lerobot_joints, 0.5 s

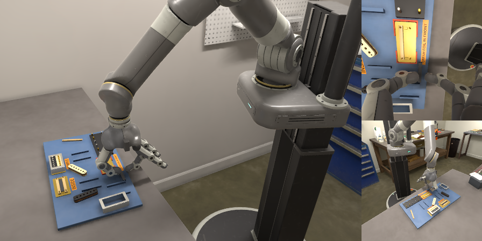R joints -42 48 -31 106 28 44 137, 566 152 906, 0 0 -100, -95 -30 0, 12, tips 0 -19 158, 30 124 157, 0 16 160, -30 125 157. Torso joints 855. Base. Camera 514 966 1566, -13 -85 -51, -99 12 4
{"j1.pos": -41.7, "j2.pos": 47.8, "j3.pos": -31.5, "j4.pos": 106.2, "j5.pos": 28.2, "j6.pos": 43.6, "j7.pos": 137.4, "grip.pos": 8, "thumb_x.pos": 0.0, "thumb_y.pos": -18.8, "thumb_z.pos": 158.0, "index_x.pos": 30.3, "index_y.pos": 124.2, "index_z.pos": 157.0, "middle_x.pos": 0.0, "middle_y.pos": 16.4, "middle_z.pos": 159.9, "ring_x.pos": -30.3, "ring_y.pos": 124.6, "ring_z.pos": 157.2, "t1.pos": 855.2, "forward.pos": 0.0, "left.pos": 0.0, "turn_left.pos": 0.0}

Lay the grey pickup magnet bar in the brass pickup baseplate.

{"j1.pos": -41.2, "j2.pos": 48.9, "j3.pos": -31.1, "j4.pos": 105.2, "j5.pos": 28.6, "j6.pos": 43.5, "j7.pos": 137.3, "grip.pos": 8, "thumb_x.pos": 0.0, "thumb_y.pos": -18.9, "thumb_z.pos": 158.1, "index_x.pos": 30.3, "index_y.pos": 123.8, "index_z.pos": 157.6, "middle_x.pos": 0.0, "middle_y.pos": 16.5, "middle_z.pos": 159.8, "ring_x.pos": -30.3, "ring_y.pos": 124.6, "ring_z.pos": 157.2, "t1.pos": 855.2, "forward.pos": 0.1, "left.pos": 0.0, "turn_left.pos": 0.0}
